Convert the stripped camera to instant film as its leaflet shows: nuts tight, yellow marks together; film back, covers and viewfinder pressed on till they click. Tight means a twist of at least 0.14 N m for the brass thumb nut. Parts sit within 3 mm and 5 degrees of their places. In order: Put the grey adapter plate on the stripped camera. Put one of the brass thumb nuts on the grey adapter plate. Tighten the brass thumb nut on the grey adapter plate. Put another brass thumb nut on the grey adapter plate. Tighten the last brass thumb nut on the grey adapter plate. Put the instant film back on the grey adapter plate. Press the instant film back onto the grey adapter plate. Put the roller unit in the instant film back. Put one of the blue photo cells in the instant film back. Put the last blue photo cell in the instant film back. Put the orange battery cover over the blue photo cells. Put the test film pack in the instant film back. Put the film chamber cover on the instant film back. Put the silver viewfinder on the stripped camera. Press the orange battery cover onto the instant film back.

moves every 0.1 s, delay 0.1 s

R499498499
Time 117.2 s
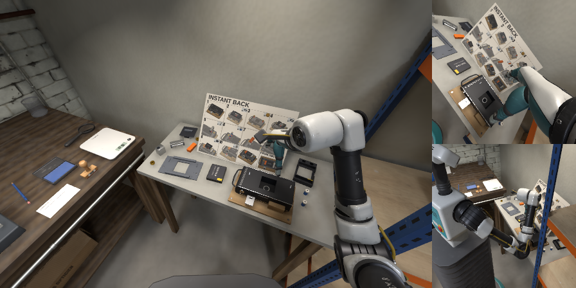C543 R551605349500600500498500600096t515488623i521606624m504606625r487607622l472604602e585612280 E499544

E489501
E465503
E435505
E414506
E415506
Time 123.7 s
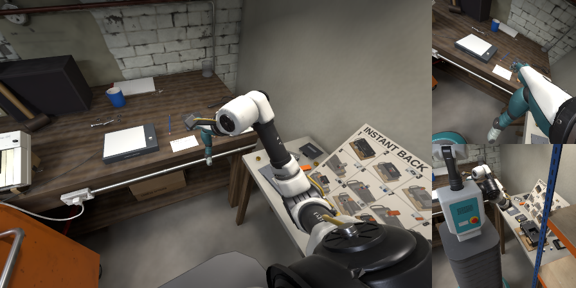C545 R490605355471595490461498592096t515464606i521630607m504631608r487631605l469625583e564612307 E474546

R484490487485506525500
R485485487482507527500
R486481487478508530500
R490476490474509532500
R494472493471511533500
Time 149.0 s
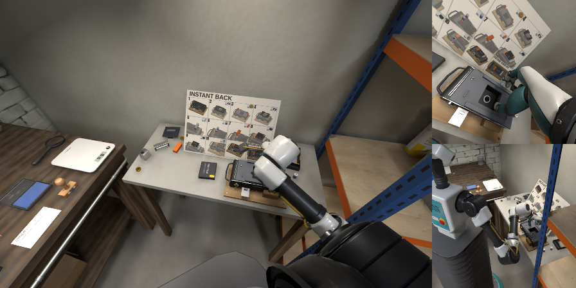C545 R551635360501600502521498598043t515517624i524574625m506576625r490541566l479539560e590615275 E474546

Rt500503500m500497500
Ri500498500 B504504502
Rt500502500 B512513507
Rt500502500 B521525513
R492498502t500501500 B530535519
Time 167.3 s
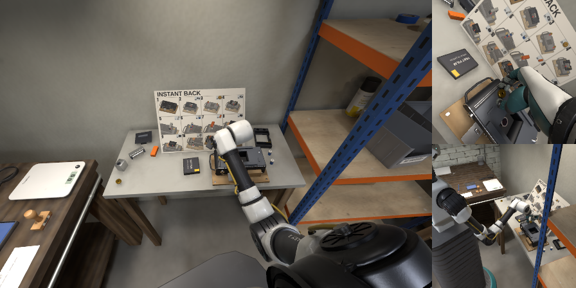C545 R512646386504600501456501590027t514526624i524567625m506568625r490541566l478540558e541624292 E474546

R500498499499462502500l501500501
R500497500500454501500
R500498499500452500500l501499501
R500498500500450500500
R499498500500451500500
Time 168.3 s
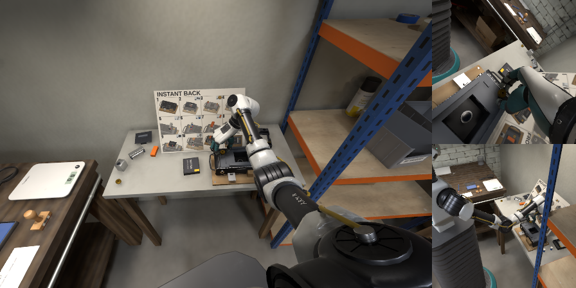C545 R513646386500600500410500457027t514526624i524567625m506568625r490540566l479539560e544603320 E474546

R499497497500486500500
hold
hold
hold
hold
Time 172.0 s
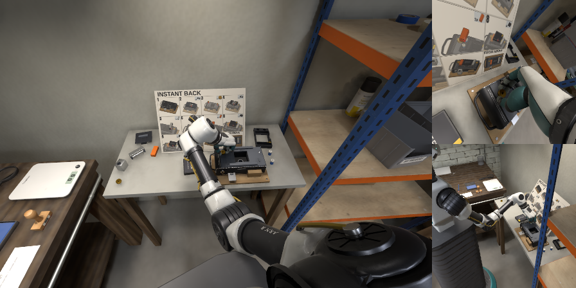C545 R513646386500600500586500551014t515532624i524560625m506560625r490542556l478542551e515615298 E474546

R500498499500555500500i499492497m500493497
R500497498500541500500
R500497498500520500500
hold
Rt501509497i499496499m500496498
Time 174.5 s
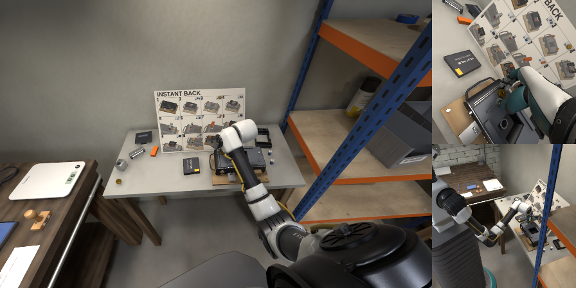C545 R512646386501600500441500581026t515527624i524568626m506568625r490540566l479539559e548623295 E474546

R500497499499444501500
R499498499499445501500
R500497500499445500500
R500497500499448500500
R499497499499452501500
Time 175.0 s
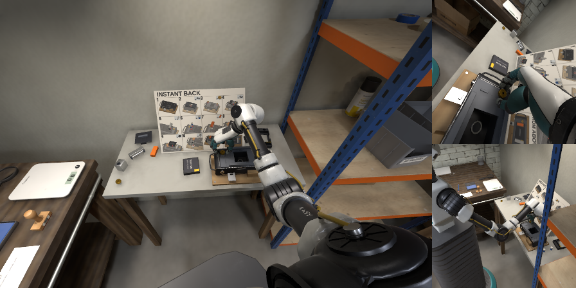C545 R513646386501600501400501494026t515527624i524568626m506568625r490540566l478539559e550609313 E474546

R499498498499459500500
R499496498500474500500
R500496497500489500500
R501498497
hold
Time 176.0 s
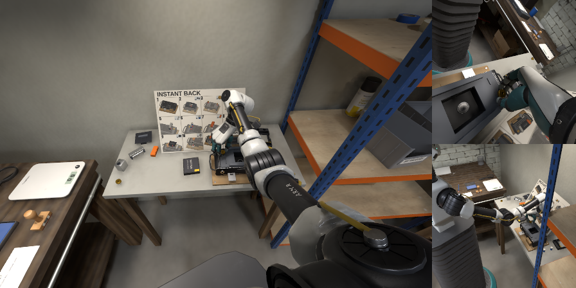C545 R513646386500600500420500441019t515530625i524562626m506564626r490540566l478539559e537596325 E474546

R500498498500502499500t500502499i499498499m500499499
R500498498500502499500t501508497i498495498m500497498r500500499
R500499499501502500500t502515495i498493497m500494496r500500497l501500497
R500498499501505500500t502519494i498491497m500492497
R500498499500520500500i499490497r500500497
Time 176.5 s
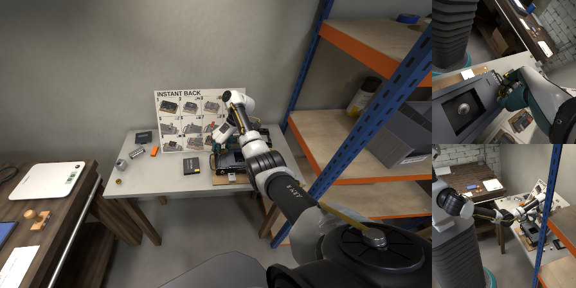C545 R513646386500600500417500444015t515532624i524561626m506562625r490540565l479539559e538597324 E474546

R500498498500536500500t502516495m499492497r500500497l501500498
R500498498501546500500l500500498
R500498498501552500500r500500497l500500498
R499498498500554501500r500500497l500500498
R499498499500555501500
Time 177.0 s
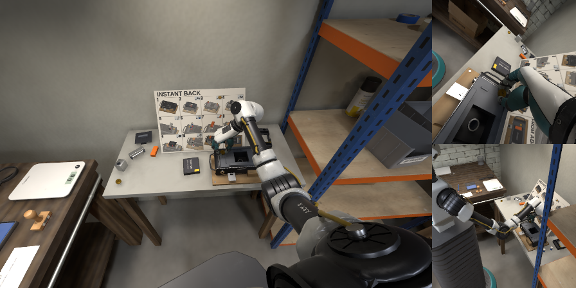C545 R513646386501600500400501504013t514533624i525560626m506561625r490540561l479539555e551611312 E474546

R499498499501555500500t504516495r500501498l500501498
R499498499501555500500
R499498499501555500500
R499498499500556500500r499501499l500501499
R499498499500555499500
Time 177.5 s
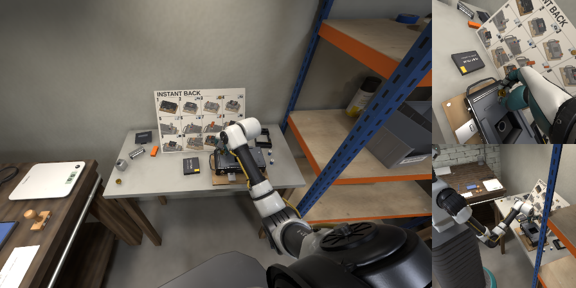C545 R513646386499600500448500585013t514533624i525560626m506561625r490541558l479540552e547623294 E474546

R499498499500555499500
R500498499500555499500t504516495i497490496r500501499l500501499
R500498499500555499500
R499498499499556498500
R499498499499556499500
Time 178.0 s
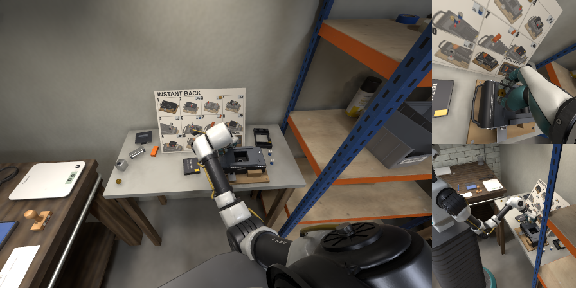C545 R513646386499600500542500591013t515532624i525560626m506560625r490542556l478542551e524623290 E474546

R500498499500555499500
R500498499500554499500
R500498499500554500500
R500497499500555500500
R500497499500542500500
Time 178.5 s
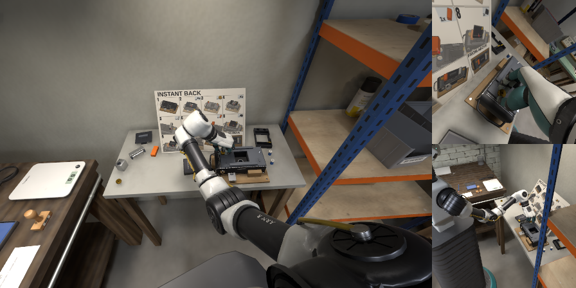C545 R513646386500600500599500514013t515532624i524560625m506560625r490542556l478542551e512608306 E474546

R500497498500520500500
R500497498500505500500
hold
hold
Rt502516495i498491497m500495498r500501499
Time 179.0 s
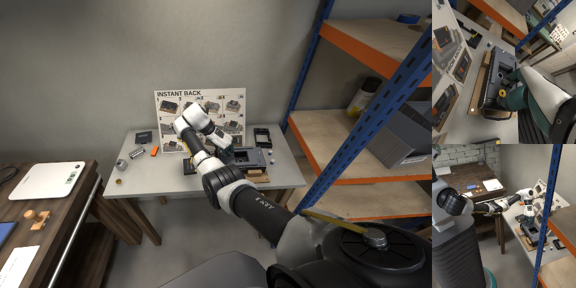C545 R513646385500600500597500476013t515532624i524560625m506560625r490542556l478542551e510599314 E474546

R500498498500501500500t501508498i499496499m500498499r500501500
Rt500499500i500501500m500501500r500499500
R500498499500499500500t500498500i500502500m500502500r500499500
R500498499500493500500t500496500i500504500m500504500
R500499499501475501500t500495500i500507500m500507500r500499502l500499502
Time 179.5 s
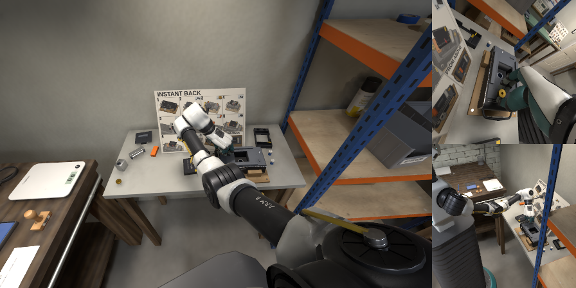C545 R513646386501600500597499476017t515530625i524561626m506561625r490542556l478542551e510598315 E474546

R499499498500456501500t501495500r500499506l500499503
R499499497500446500500t500498500i499503500l501498506
R499498498501444499500l500499504
R500499498501445499500r500500502
R500499498500444500500m501500500r500500502l500500502
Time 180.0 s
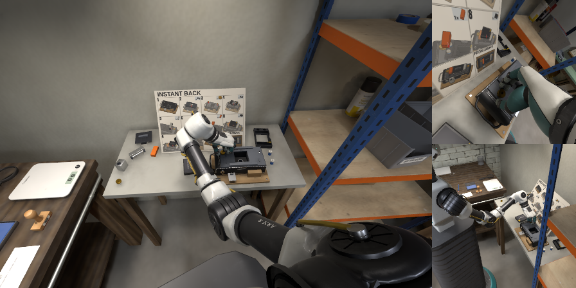C545 R513646386500600500589500547028t515525625i524568626m506568625r490541562l478540556e515615299 E474546

R500498499500445500500r500500502
R500498499501444500500r500500502
R500499499501444500500r500500502l501500501
R500499499500443501500r500500502
R499498499500444501500l500500501
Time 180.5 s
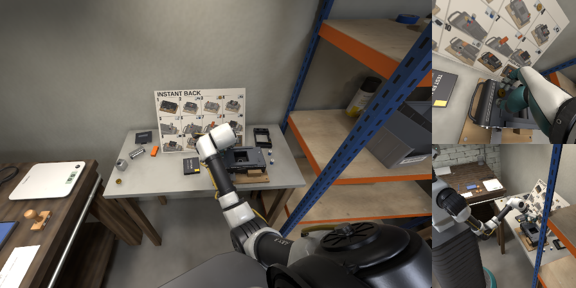C545 R513646386501600500508500600028t515525625i523567626m507568625r490541565l478540558e531625289 E474546

R499498499500444501500l500499501
R499499499500444501500
R500498499499444501500
R500498499499444501500
R500497499499445501500
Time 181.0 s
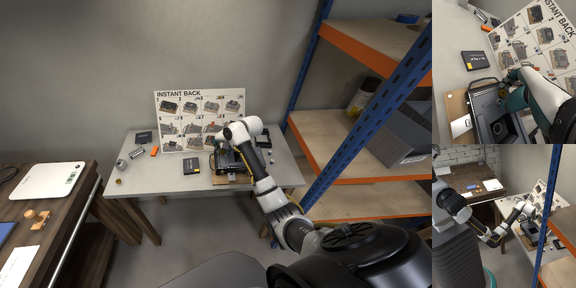C545 R513646386501600500420501560028t515525625i523567626m507568625r490541566l478539559e553620300 E474546

R499497500499444501500
R499497500499445500500
R499497499499449500500
R499498498499454500500
R500497498499464500500
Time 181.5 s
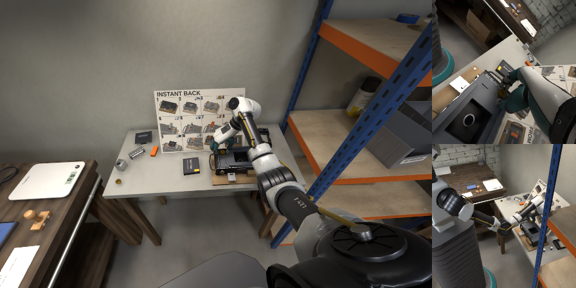C545 R513646386501600501405501468028t515525625i523567626m507568625r490541566l478539559e545604319 E474546

R499496497500481500500
R500497497
hold
hold
hold
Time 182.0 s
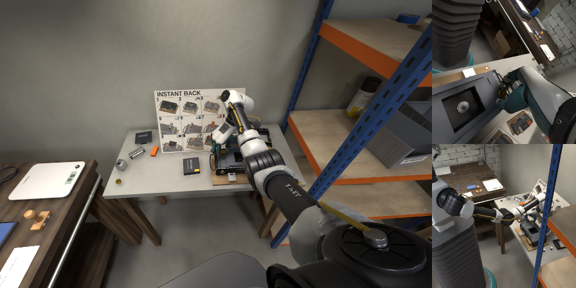C545 R513646386500600500421500439028t515525625i523567626m507568625r490541566l478539559e537596325 E474546

R499498499t500506500i500494500m500496500
R499498499500501500500m500495500
R499498499500502500500t500506499i500494499
R500498498500503500500t500506499i500494499m500495500
Rt500501499i500499499m500495500
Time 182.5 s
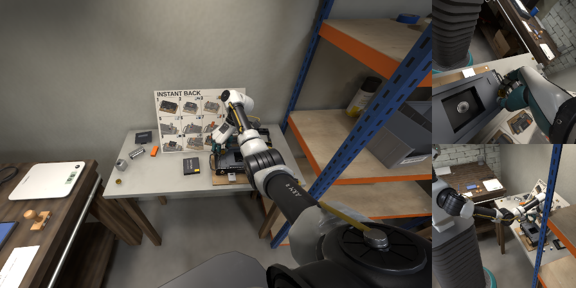C545 R513646386500600500420500440018t515530625i524563626m507564625r490541566l478539559e537595325 E474546

R499498498500502500500i500499500m500498500
R499498499500502500500t501507498i499497499m500498499r500500499
R500498499500505500500t502514496i499494498m499496497r500500497l501501498
R500498499500519500500
R500498498500534500500i499494498r500500497l501501497
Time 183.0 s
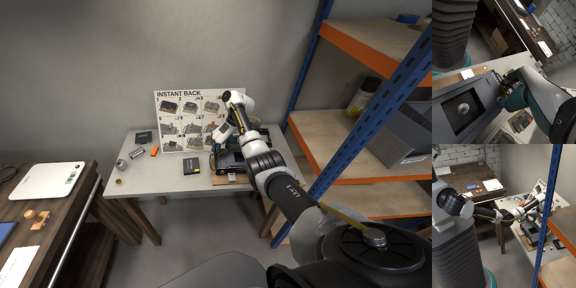C545 R513646386500600500417500444016t515531624i524561625m507562625r490541565l479539559e538597324 E474546

R500498498501545500500r500500497
R499498498501551500500t502512497i499493498m500496499l500500498
R499498498500554500500t502513496i498492497m500495498r500500497l500500498
R499498498500554501500t503515496i498491498m500494498l500500498
R498498498500556501500t503515495i498491497m500493497r500500497l500501498
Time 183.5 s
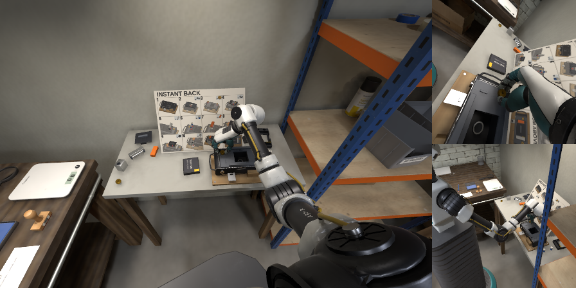C545 R513646386501600500402501520014t514533624i524561625m506561625r490540561l479540555e553613309 E474546

R498498499501556500500l500501498
R499498499501555500500r500501498l500501498
R499498499500554500500
R499498499500555499500
R499498499500556499500t504515495m500494498r499501499l500501499
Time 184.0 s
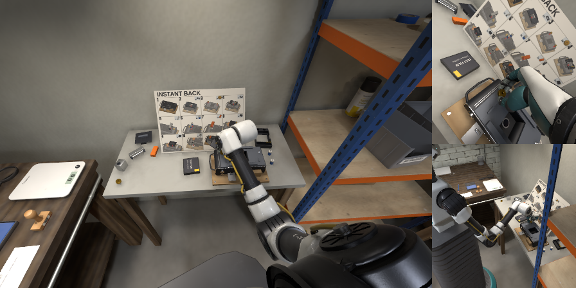C545 R513646386499600500463500593013t514533624i524561625m506561624r490541557l478541552e543624292 E474546

R499498499500556499500
R499498499499556499500
R499498500499555499500r500501499
R499498500499556499500
R499498499499555499500
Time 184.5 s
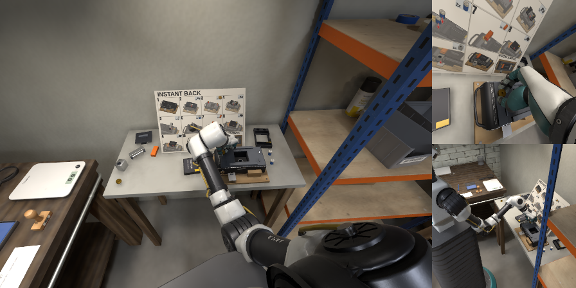C545 R513646386499600500558500582014t514532624i524561625m506561625r490542556l478542551e521621292 E474546

R499498499499555499500
R499498499499555499500
R500497499499555500500
R500497499499544500500
R500497498499523500500
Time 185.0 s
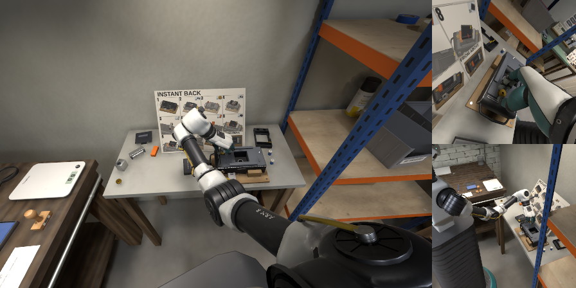C545 R513646386500600501600500497013t514532624i524560625m506561625r490543556l478542551e511604310 E474546

R500497498499507500500
hold
R500497498
Rt502508498i499496499m500497499
R500497498499501500500t499500500i500499500m500501500
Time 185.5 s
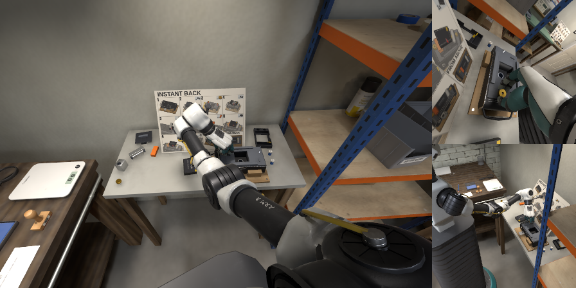C545 R513646386500600501597500477013t514532624i524560625m506561625r490543556l478542551e510599314 E474546

Rt500498500i500502500m500502500
R500498498500499500500t500496500i500504500m500504500
R499499498500485500500i500504500m500504500
R499499498500464500500t500498500
R499499498500450500500i500502500m500502500r500499502l500499502
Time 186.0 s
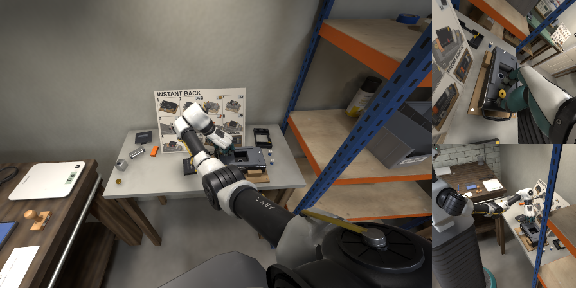C545 R513646386500600500599500484021t514528624i524564625m506565625r490543556l478542551e510600313 E474546

R500499498501446500500t501499500i500502500r500499504l500499503
R500499498501444500500t501499500m500501500r500497505l501498505
R500498498501444500500i500502500r500499506l500499503
R500498499500444499500t501499500r500500504l501498504
R500498499501444499500r500501503
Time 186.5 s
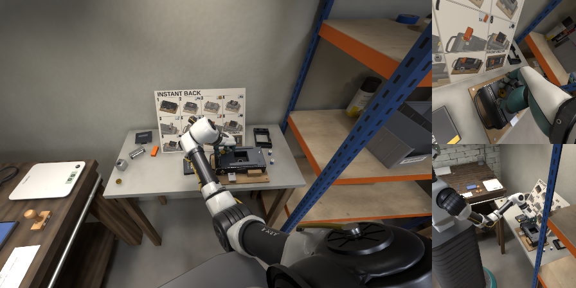C545 R513646386499600500570501571025t514527624i524567625m506567625r490540561l478540556e518619294 E474546

R499499499501445500500r500500502l501499503
R499499498500444500500r500500502
R499498499500443500500
R500498499500444501500r500500501l500500501
R500499499499443501500
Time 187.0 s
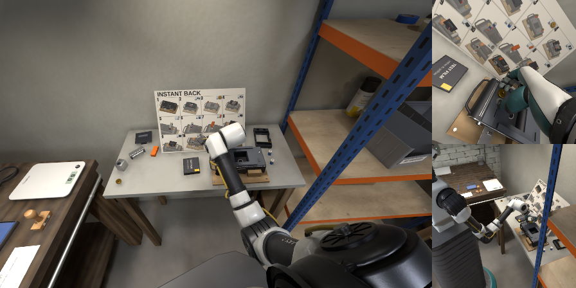C545 R513646386501600500478500598026t515526624i524568625m506567625r490541565l479539559e538625291 E474546

R500499499499444501500
R499498499499445501500
R499498499499444501500
R499498500499443501500
R500497500499444501500
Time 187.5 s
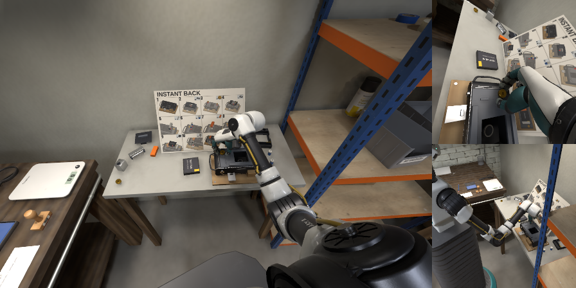C545 R512646386501600501406501533026t515526624i524568625m506567625r490541566l479539560e554616305 E474546

R500497499499448500500
R499497499499453500500
R499497498499457500500
R499496497499471500500
R500497497
